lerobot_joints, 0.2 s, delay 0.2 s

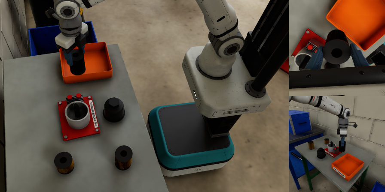R joints -2 30 83 0 67 -137, 648 20 176, -1 0 -100, -66 -75 1, 56. Torso joints 465. Camera 605 702 906, -19 -54 -82, -98 20 10
{"j1.pos": -2.0, "j2.pos": 30.2, "j3.pos": 83.2, "j4.pos": -0.2, "j5.pos": 66.9, "j6.pos": -136.5, "grip.pos": 51, "t1.pos": 464.7}

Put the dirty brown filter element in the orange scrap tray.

{"j1.pos": 5.7, "j2.pos": 31.7, "j3.pos": 88.1, "j4.pos": -0.5, "j5.pos": 60.4, "j6.pos": -144.1, "grip.pos": 42, "t1.pos": 464.7}
